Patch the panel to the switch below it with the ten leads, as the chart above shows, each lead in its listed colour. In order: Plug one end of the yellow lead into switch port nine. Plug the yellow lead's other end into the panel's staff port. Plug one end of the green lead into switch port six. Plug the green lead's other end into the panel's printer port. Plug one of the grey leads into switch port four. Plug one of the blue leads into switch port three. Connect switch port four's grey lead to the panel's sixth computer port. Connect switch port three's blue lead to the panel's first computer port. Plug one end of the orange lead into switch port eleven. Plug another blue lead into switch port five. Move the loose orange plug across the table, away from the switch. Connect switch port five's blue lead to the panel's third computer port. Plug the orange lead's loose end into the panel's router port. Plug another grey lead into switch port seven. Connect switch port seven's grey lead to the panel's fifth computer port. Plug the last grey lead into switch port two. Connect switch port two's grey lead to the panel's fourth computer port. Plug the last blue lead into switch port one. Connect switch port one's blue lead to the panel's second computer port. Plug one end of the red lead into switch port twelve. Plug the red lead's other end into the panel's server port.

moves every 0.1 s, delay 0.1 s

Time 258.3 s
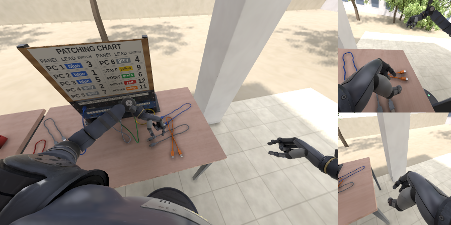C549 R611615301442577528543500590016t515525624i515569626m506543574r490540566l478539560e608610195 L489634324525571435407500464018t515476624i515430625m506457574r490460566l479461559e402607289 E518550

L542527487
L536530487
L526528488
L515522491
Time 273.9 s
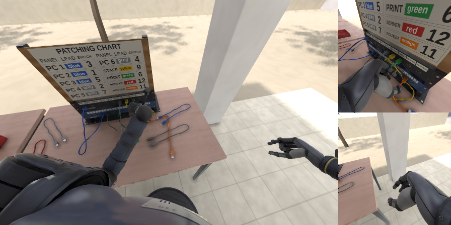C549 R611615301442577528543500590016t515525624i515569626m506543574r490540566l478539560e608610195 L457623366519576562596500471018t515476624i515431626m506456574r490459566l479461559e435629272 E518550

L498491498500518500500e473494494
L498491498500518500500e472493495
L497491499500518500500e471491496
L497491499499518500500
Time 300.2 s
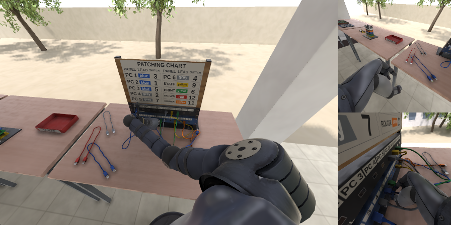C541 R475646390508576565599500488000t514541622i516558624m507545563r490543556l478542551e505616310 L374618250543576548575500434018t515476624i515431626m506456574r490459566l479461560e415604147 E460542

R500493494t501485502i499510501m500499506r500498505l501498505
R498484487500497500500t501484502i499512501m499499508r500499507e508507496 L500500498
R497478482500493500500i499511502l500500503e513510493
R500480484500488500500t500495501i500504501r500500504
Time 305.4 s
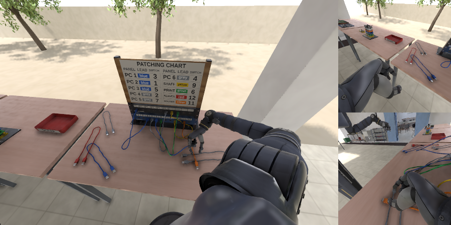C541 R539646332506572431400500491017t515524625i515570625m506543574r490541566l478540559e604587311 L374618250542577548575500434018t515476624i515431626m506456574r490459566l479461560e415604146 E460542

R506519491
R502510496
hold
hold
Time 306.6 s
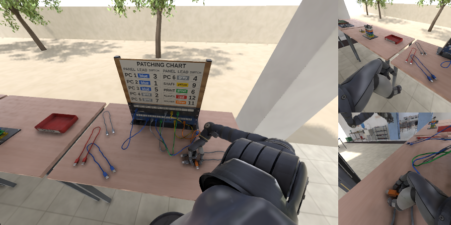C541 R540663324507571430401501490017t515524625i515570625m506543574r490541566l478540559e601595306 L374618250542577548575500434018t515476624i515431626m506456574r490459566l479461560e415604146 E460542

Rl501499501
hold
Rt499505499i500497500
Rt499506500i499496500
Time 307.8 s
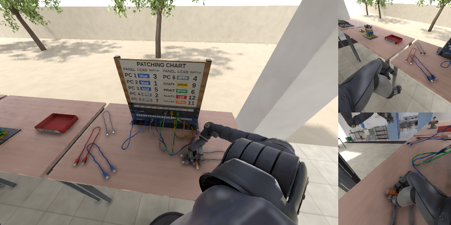C541 R540663325508572431401501490004t516533625i515561626m506543574r490541566l479539560e601595306 L374618250542577548575500434018t515476624i515431626m506456574r490459566l479461560e415604146 E460542

Rt501520493i503482493m500500497r500500497l500500497
Rt501518494i503483494
Rt500512496i502489497m500500497r500500497l501500497
Rm500500497r500500497l501501497
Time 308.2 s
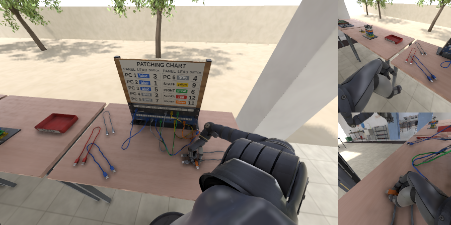C541 R540663325508572431401501490002t516534625i516560625m506543572r490541564l479539557e601595306 L374618250542577548575500434018t515476624i515431626m506456574r490459566l479461560e415604146 E460542

Rm500500497
Rm500500497r499500497l500500498
Rm500500497r499500497l500500498
hold
Rm500500497r500501497l500501498
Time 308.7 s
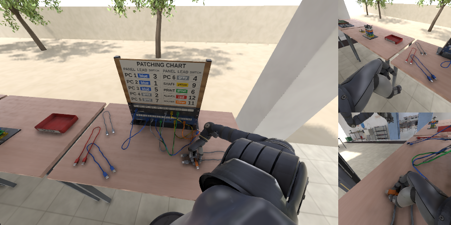C541 R540663325508572431401501490003t516534625i516560626m506544568r490540560l479540554e601595306 L374618250542577548575500434018t515476624i515431626m506456574r490459566l479461560e415604146 E460542

R501499499
R505497493500499500500m500500497
R510494487500497500500m500501498r500501499l500501499
R514494482500496500500
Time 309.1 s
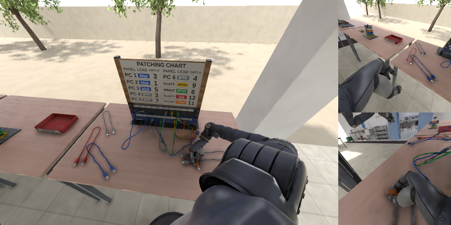C541 R542662322508572431401501489002t515534624i516560626m506544564r490541557l479541552e602594305 L374618250542577548575500434018t515476624i515431626m506456574r490459566l479461560e415604146 E460542

R515495480500496500500e513485493
R516497479500496500500t501512497m500501499r500501499e513485492
R516498479500496500500e511487491
R517499479500495500500
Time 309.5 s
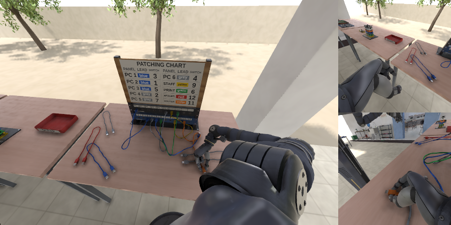C541 R549660314512572432402501483003t515534625i516560626m506545563r490542556l478541551e608588302 L374618250542577548575500434018t515476624i515431626m506456574r490459566l479461560e415603146 E460542

R517500479499495500500
R516501479499496500500
R516501479500496500500
R516502478500495500500
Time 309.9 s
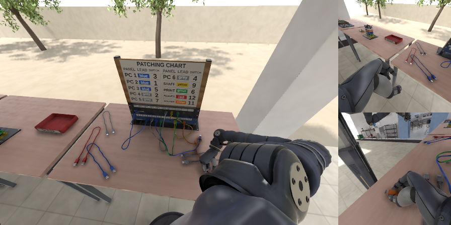C541 R556660305517572432403500476003t515534625i516560626m506545563r490543556l478541551e612584297 L374618250542577548575500434018t515476624i515431626m506456574r490459566l479461560e415604146 E460542

R516503479500495500500
R514504482500496500500
R511505486499497500500
R506503493
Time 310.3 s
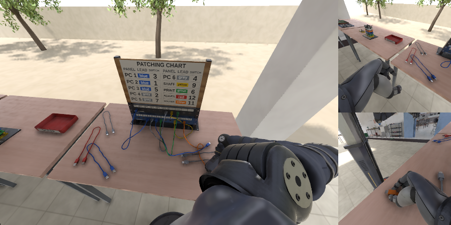C541 R563662297521572434405500470003t515534625i516560626m506545563r490543556l478541551e615581292 L374618250542577548575500434018t515476624i515431626m506456574r490459566l479461560e415604146 E460542

R502501498
hold
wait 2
R500500500501500500500t501510497i501490497m500499501
Rt500502498i500498498m500499505r500499502l500500503
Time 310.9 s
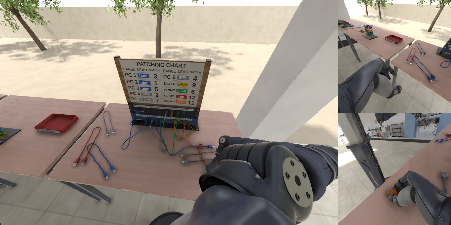C541 R564662296522571433405500469003t515534625i516560626m506545563r490543556l478541551e615581291 L374618250542577548575500434018t515476624i515431626m506456574r490459566l479461560e415604146 E460542

Rt500493499i499506499m500499508r500498505l501498507
Rt500490500i499509500m500499509r500498509l500499505
Rt500490500i499509500l500499503
Rt500495500i499505500l500500502
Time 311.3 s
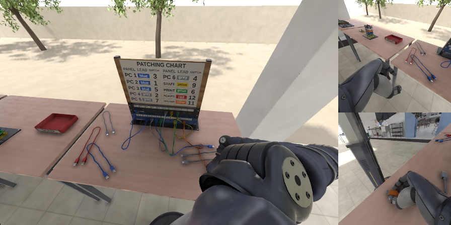C541 R564662296522572434405500469010t515529624i516565625m507544570r490540561l479540557e615581291 L374618250542577548575500434018t515476624i515431626m506456574r490459566l479461560e415604146 E460542

Ri500501500m500500502r500500502
hold
Rl500500501
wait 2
Rl501499501
R500496500
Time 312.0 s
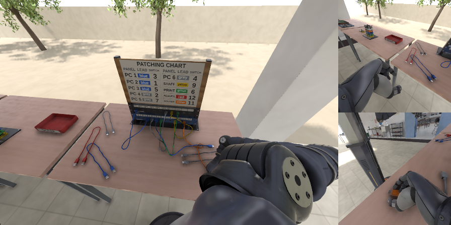C541 R564662296522572434405500469017t515524624i515570625m507543574r490540566l478540559e615581291 L374618250542577548575500434018t515476624i515431626m506456574r490459566l479461560e415604146 E460542

R500491500
R500486504e502499494
R502482511e501504492
R499477515e499508492
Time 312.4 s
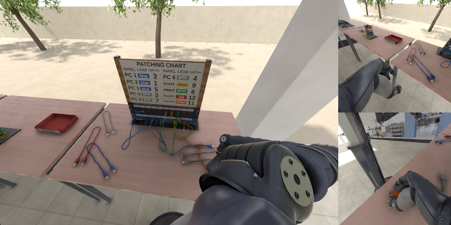C541 R564659296522572434405500469017t515524624i515570625m507543574r490540566l479539560e616580290 L374618250542577548575500434018t515476624i515431626m506456574r490459566l479461560e415604146 E460542

R493472515e497512491
R484470517e495512501
R474472523
R471476528500504500500
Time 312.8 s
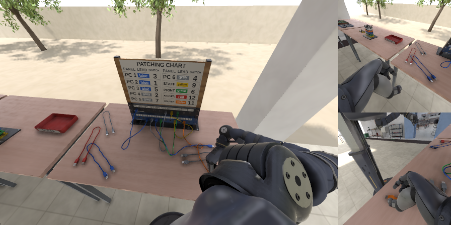C541 R561647303521572434405500469017t515524624i515570625m507543574r490540566l479539560e615584287 L374618250542577548575500434018t515476624i515431626m506456574r490459566l479461560e414603146 E460542

R474482527500511500500
R477486524500517500500
R477487523501518500500
R477488523501518501500
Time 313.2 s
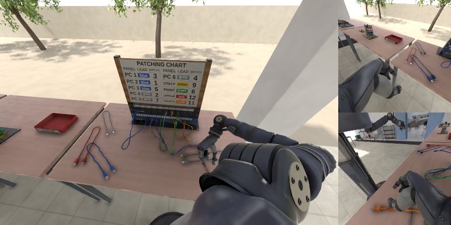C541 R549638314512572432401501483017t515524624i515570625m507543574r490540566l479539560e613586294 L374617250542577548575500434018t515476624i515431626m506456574r490459566l479461560e415603146 E460542

R477489523501518501500
R477489524501519500500e498502501
R477489524501519500500
R477490523501518500500
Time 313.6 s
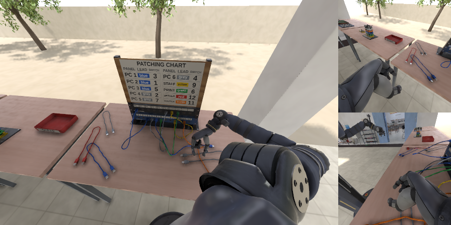C541 R537633325493573432401500511017t515524624i515570625m507543574r490540566l479539560e611588295 L374618250542577548575500434018t515476624i515431626m506456574r490459566l479461560e415603146 E460542

R476490522501518500500
R476489522501518500500
R477489523502518499500
R477490523502518499500e499498506
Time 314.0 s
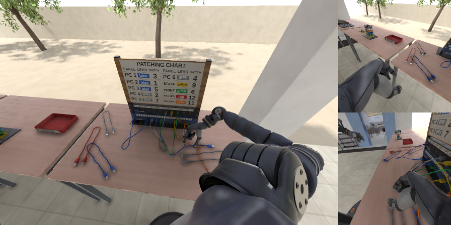C541 R526629335475574437407500537017t515524624i515570625m507543574r490540566l479539560e610590296 L374618250542577548575500434018t515476624i515431626m506456574r490459566l479461560e415604146 E460542

R476490522501518500500e499496508
R476490522501518500500
R476489522501518500500
R476489522501519499500
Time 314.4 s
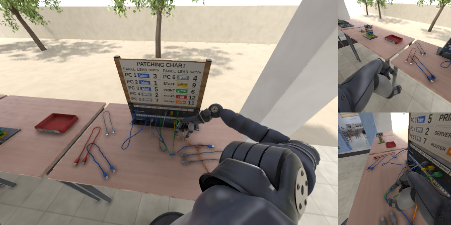C541 R515624345460575448421501561017t515524624i515570625m507543574r490540566l479539560e609588300 L374618250542577548575500434018t515476624i515431626m506456574r490459566l479461560e415603146 E460542

R476490522501519499500
R476490521501516500500
R477490520501513500500e495481525
R483492515500508500500
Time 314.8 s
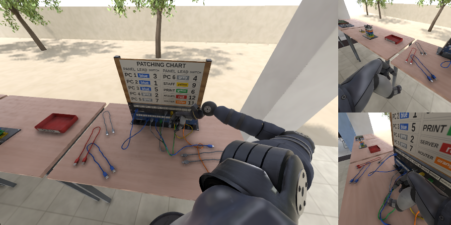C541 R504620355449576461439500579017t515524624i515570625m507543574r490540566l479539560e608583307 L374618250542577548575500434018t515476624i515431626m506456574r490459566l479461560e415603146 E460542

R493496507500504500500
hold
hold
R500500500
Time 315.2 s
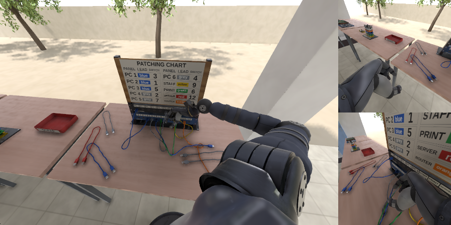C541 R499617359446577465446500584017t515524624i515570625m507543574r490540566l479539560e606579313 L374617250542577548575500434018t515476624i515431626m506456574r490459566l479461560e415603146 E460542

hold
hold
hold
hold
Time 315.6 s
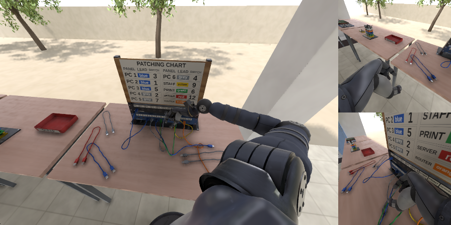C541 R499617360446577465446500584017t515524624i515570625m507543574r490540566l479539560e606578313 L374617250542577548575500434018t515476624i515431626m506456574r490459566l479461560e415603146 E460542

B500500495
B500500485
B500500472
R502500500 B500500461
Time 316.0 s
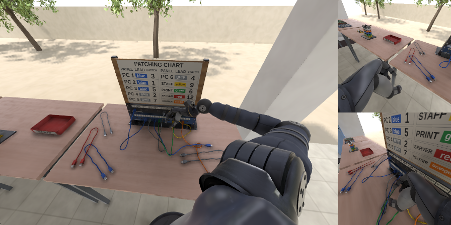C541 R499617360446577465446500584017t515524624i515570625m507543574r490540566l479539560e606579314 L374618250542577548575500434018t515476624i515431626m506456574r490459566l479461560e415603145 E460542

L501499501 B500500452
B500500444
R501500500 L500500501 B500500437
B500500431
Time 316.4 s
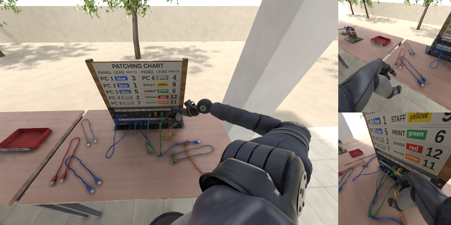C541 R499617359446577465446500584017t515524624i515570625m507543574r490540566l479539560e604579315 L374617250542577548575500434018t515476624i515431626m506456574r490459566l479461560e416603144 E460542

B500500426
B500500423
B500500421
B500500422
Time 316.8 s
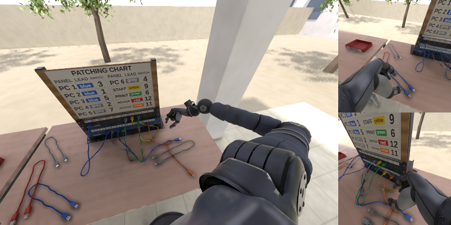C541 R500617359446577465446500584017t515524624i515570625m507543574r490540566l479539560e604579315 L374617250543577548575500434018t515476624i515431626m506456574r490459566l479461560e416603143 E460542

B500500424
B500500428
B500500432
B500500439
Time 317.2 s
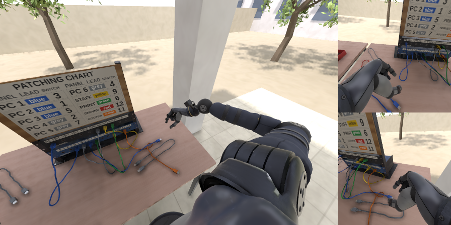C541 R500617359446577465446500584017t515524624i515570625m507543574r490540566l479539560e604579315 L374617250543577548575500434018t515476624i515431626m506456574r490459566l479461560e416603144 E460542

B500500447
B500500456
R499500500 L500500499 B500500466
B500500477
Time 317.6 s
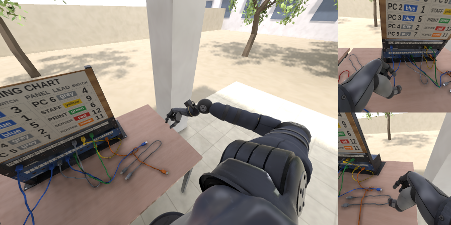C541 R500617359446577465446500584017t515524624i515570625m507543574r490540566l479539560e605579313 L374617250542577548575500434018t515476624i515431626m506456574r490459566l479461560e415603145 E460542

L500500499 B500500488
R498500500 L499500498
hold
hold
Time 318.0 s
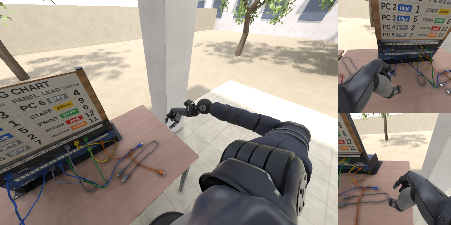C541 R499617360446577465446500584017t515524624i515570625m507543574r490540566l479539560e606579313 L374617250542577548575500434018t515476624i515431626m506456574r490459566l479461560e414603146 E460542

hold
hold
E508500
E532500
E564500
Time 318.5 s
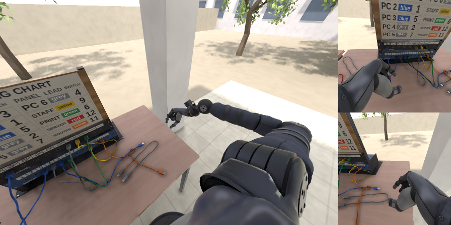C541 R501617360445577466447500585017t515524624i515570625m507543574r490540566l479539560e608579311 L374617252543577547574500433018t515476624i515431626m506456574r490459566l479461560e413603148 E461542

E595500
E613500
E614500
E596500
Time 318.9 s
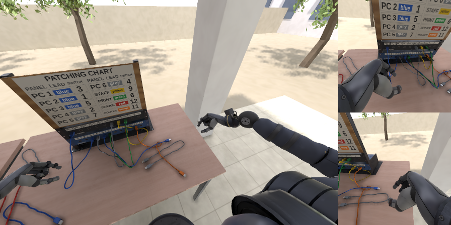C541 R552617349437577490484500599017t515524624i515570625m507543574r490540566l479539560e631579263 L393617299558577527542500409018t515476624i515431626m506456574r490459566l479461560e388603188 E484542

E563500
hold
hold
hold
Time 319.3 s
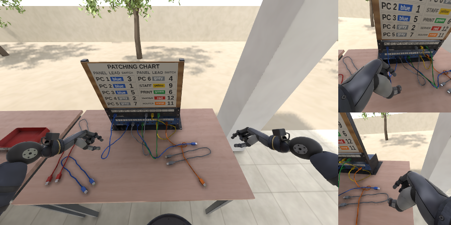C541 R583617331436577507512500599017t515524624i515570625m507543574r490540566l479539560e635579227 L416617326563577510516500401018t515476624i515431626m506456574r490459566l479461560e381603220 E500542

hold
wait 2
L516504503
L534508507
L546509511500501499500
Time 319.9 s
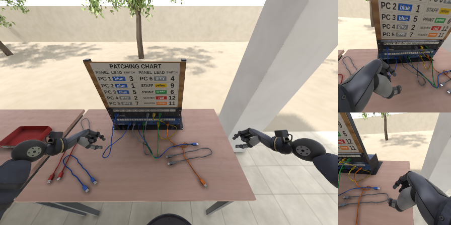C541 R583617331436577508512500599017t515524624i515570625m507543574r490540566l479539560e635579226 L419618327563577509515500401018t515476624i515431626m506456574r490459566l479461560e382604222 E500542

L551510512500502499500
L552510512501502499500
L552509511
L552509511500501499500e530526526
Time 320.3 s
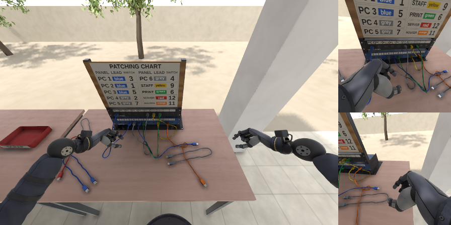C541 R583617331436577508512500599017t515524624i515570625m507543574r490540566l479539560e635579226 L440623332565576508513500401018t515476624i515431626m506456574r490459566l479461560e386610232 E500542

L553509511500502499500
L553508512500502499500
L552508512500502499500
L552509511
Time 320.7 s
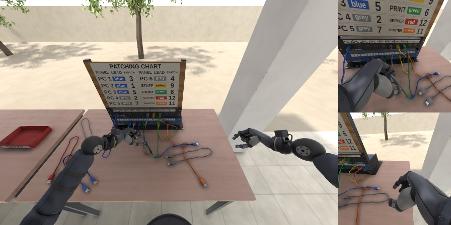C541 R583617331436577508512500599017t515524624i515570625m507543574r490540566l479539560e635579226 L464626338566575506510499401018t515476624i515431626m506456574r490459566l479461560e400621243 E500542

L552510511501501499500
L552509511501502499500
L552510511500502499500
L552512512500501499500
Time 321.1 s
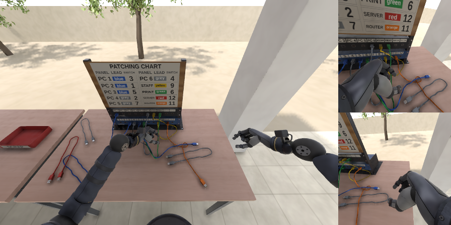C541 R583617331436577508512500599017t515524624i515570625m507543574r490540566l479539560e635579226 L487630343567574505508500400018t515476624i515431626m506456574r490459566l479461560e416627253 E500542

L552514511500501499500e533503517
L551515511500502499500e519496524
L549517511501502498500e511491529
L547521511e517492525
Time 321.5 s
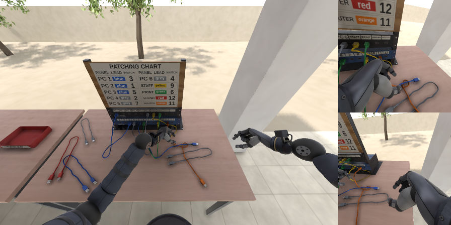C541 R583617331436577508512500599017t515524624i515570625m507543574r490540566l479539560e635579226 L510636348568573503505500400018t515476624i515431626m506456574r490459566l479461560e430628263 E500542

L546524510500501499500e528496516
L542527508
L535528506
L523525503
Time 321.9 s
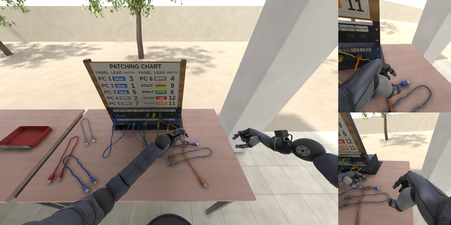C541 R583617331436577508513500599017t515524624i515570625m507543574r490540566l479539560e635579226 L530646353569572502503500400018t515476624i515431626m506456574r490459566l479461560e441626271 E500542

L512518501
L504510500
L500503500
hold
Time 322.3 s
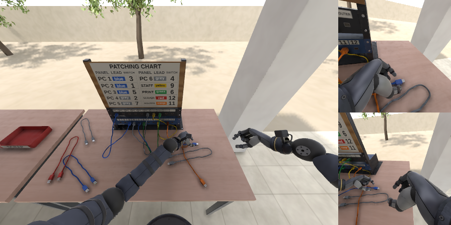C541 R583617331436577508512500599017t515524624i515570625m507543574r490540566l479539560e635579226 L537654354569572502503500400018t515476624i515431626m506456574r490459566l479461560e448626270 E500542

hold
L505509504
L510517507e507495509
L509518505e503494511
